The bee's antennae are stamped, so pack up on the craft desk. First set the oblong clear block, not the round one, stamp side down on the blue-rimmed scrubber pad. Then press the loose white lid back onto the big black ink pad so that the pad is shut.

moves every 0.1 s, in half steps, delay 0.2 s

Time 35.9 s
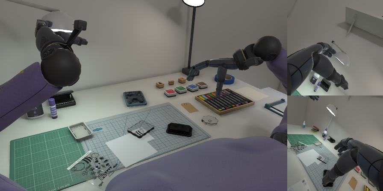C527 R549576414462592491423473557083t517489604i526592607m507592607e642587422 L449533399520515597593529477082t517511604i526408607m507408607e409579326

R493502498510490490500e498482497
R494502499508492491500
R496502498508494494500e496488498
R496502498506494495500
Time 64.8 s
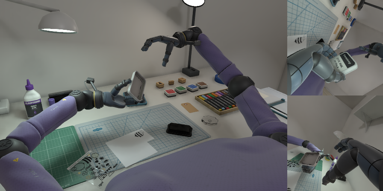C527 R516566465447573457423437488083t516489604i526592607m507592607e594587439 L494588434583445493446423467058t518495606i526421607m507421607e422596356

R524498512 L527514500528510524500t499471496i500520498m500511500
R511496502 L527512500528510524500e527482522
L529512498528508524500e524478519
L529512498528508524500
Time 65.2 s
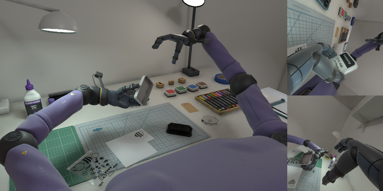C527 R524566470447573457423437488083t516489604i526592607m507592607e595585439 L500592434590464478457422454059t517495606i526420607m507420607e426593360

L529514498528508524500
R500498497 L527512500528510524500
L529510498528510524500
L529512498528508524500
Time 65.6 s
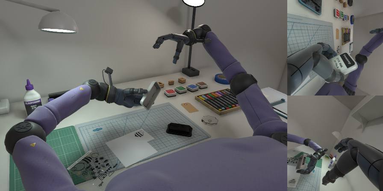C527 R524566470447573457423437488083t516489604i526592607m507592607e595585439 L506596434593486466468426441059t517495606i526420607m507420607e431589363

L530512497530508523500
L530512497528510524500
L530512497528510524500
L529512498528508524500e524474509
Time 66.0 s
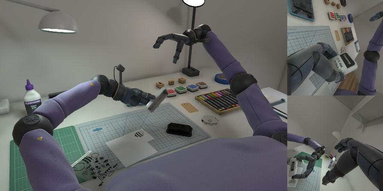C527 R524566470447573457423437488083t516489604i526592607m507592607e594585439 L512600434591510459475435428059t517495606i526420607m507420607e435585366

L529512496528508524500t498471495i500521497
L529510496528508524500
L530514497528510524500
L530512497530510523500
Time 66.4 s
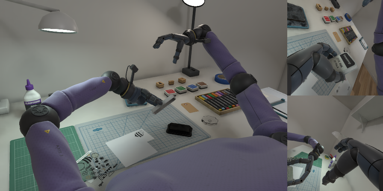C527 R524566470447573457423437488083t516489604i526592607m507592607e594585439 L518604434584535458481447417059t517495606i526420607m507420607e439579367

L531512494530508523500
L529512496528508524500t499473497i500519498m501510500
L529514496528508524500t499474497
L529514496528508524500t499475497i500518498
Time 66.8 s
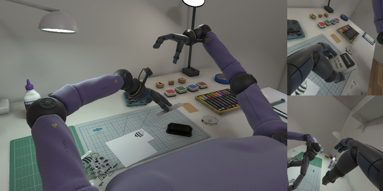C527 R524566470447573457423437488083t516489604i526592607m507592607e594585439 L524608434573557463483462409059t516495606i526420607m507420607e444573368

L531512494528510524500t499476497
Re490502500 L531512494528510524500t500472496i500520498m501511500e538468501
L531516494528510524500t500470495i500521497
L526520495528508524500
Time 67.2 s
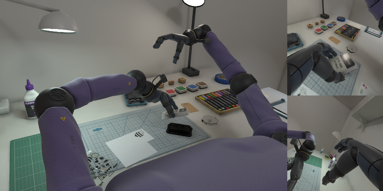C527 R524566470447573457423437488083t516489604i526592607m507592607e594585439 L531612434558576472482478404059t516495606i526420607m507420607e451566368

L522524493527508522500
L515524494526508521500
L509526496523508518500t500472496i500520497e523490500
L505520496517506512500t499474497i500519498m501510500e511502504
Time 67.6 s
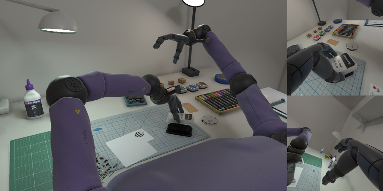C527 R524566470447573457423437488083t516489604i526592607m507592607e594585439 L536617434542589485478494403059t516495606i526420607m507420607e460558366

L501514494509502508500t499475497i500518498e506508508
L499504496
Lt500476497
Lt500472496i500520497m500511499
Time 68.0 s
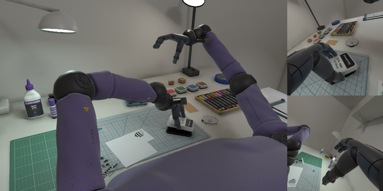C527 R524566470447573457423437488083t516489604i526592607m507592607e594585439 L536621434534594493475502403059t516495606i526420607m507420607e462557366

Lt500471496
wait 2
R498496494
R497498492
hold
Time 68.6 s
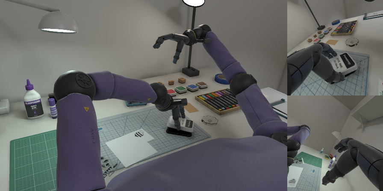C527 R524566470447573457423437488083t516489604i526592607m507592607e594585439 L536621434534594493475502403059t516495606i526420606m507420606e462557367

hold
R501496494 Lt500472496i500519498
hold
L498500497500500497500
L496504501501498492500
L494510502499498488500e475532514
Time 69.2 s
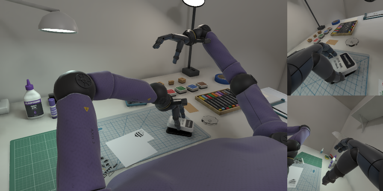C527 R524566470447573457423437488083t516489604i526592607m507592607e595585439 L536621434534594493475502403059t516495606i526420606m507420606e462557367

L496516501497498490500e475538516
L496522501500498493500e485534516
L499522498500498497500e492526513
L500518497e494524512
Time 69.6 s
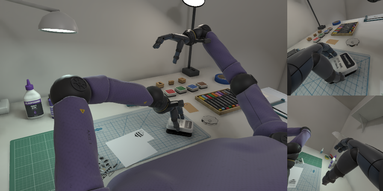C527 R524566470447573457423437488083t516489604i526592607m507592607e595585439 L535625435540591493476503403059t516495606i526420606m507420606e458562368

L500518497e495526514
L500518497e491526512
L499520496e494528512
L499522496e492524509
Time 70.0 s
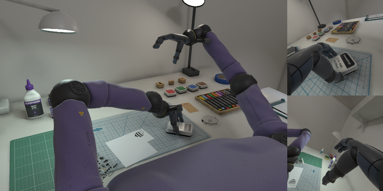C527 R524566470447573457423437488083t516489604i526592607m507592607e595585439 L535628435542591494477504403059t517495606i526421606m507421606e457565370

L499518496e493526510
L499512496t501473497m500510500
L499500496
L501490494
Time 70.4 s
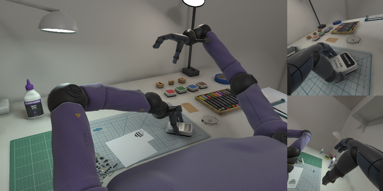C527 R524566470447573457423437488083t516489604i526592607m507592607e594585439 L535628435542591494477504403059t518495606i526421606m507421606e455568371

L502482496
L502480496
Lt500472496i500520498
L498494497
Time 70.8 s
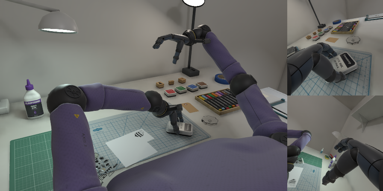C527 R524566470447573457423437488083t516489604i526592607m507592607e595585439 L536626435541591493477503403059t518495606i526421606m507420606e455567370

hold
hold
hold
L500502497
L500506497
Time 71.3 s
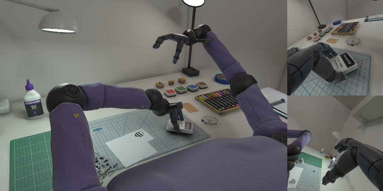C527 R524566470447573457423437488083t516489604i526592607m507592607e595585439 L535626435541591493477503403058t518495606i526421606m507420606e455567370

L500510497
L499508496
L499504496
Lt499472496m500511500
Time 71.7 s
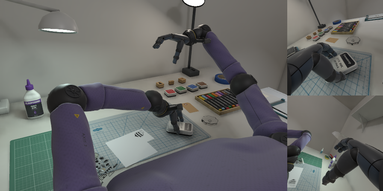C527 R524566470447573457423437488083t516489604i526592607m507592607e595585439 L535628435541591493477503403058t518495606i526421606m507420606e455568370

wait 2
L499496498t499485499i500510499m500505500
L499494498t500499500i500499500m500499500
Lt500502500i500498500m500498500
L499492496t500504500i500496500m500496500
L499482496t500512499i500491500m500490500
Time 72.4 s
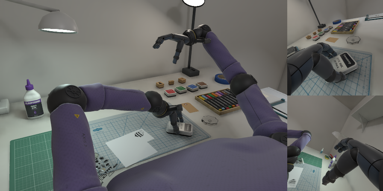C527 R524566470447573457423437488083t516489604i526592607m507592607e595585439 L535628435541591493477503403061t518496606i526419606m507419606e455568370

L499472496t499516497i500490500m500489500
L498456497t499511498m500493500
L496440498
L490426500t499500500
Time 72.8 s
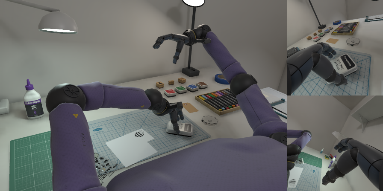C527 R524566470447573457423437488083t516489604i526592607m507592607e595585439 L535624435541591493477503403082t518510604i526409607m507409607e454566369

L487420500
L486422498e492488489
L486430498e493490490
L489448498e495494494
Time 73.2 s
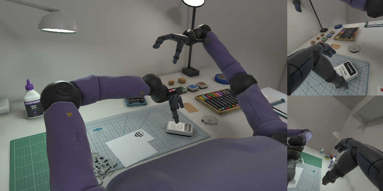C527 R524566470447573457423437488083t516489604i526592607m507592607e595585439 L533608435541591493477503403082t517511604i526408607m507408607e452563366

L493466498
L496484498
hold
hold
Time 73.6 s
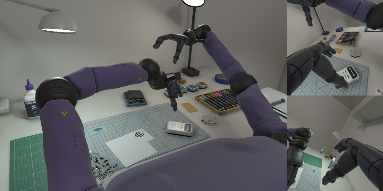C527 R524566470447573457423437488083t516489604i526592607m507592607e595585439 L531599435541591493477503403082t517511604i526408607m507408607e452561365

L500498497
hold
hold
hold
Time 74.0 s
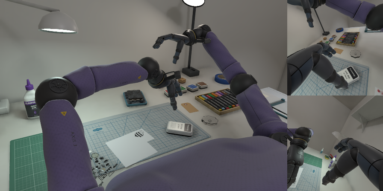C527 R524566470447573457423437488083t516489604i526592607m507592607e595585439 L531599435541591493477503403082t517511604i526408607m507408607e452561365

hold
hold
hold
hold
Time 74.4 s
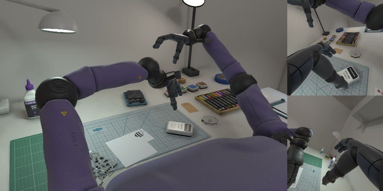C527 R524566470447573457423437488083t516489604i526592607m507592607e595585439 L531599435541591493477503403082t517511604i526408607m507408607e452561365

done
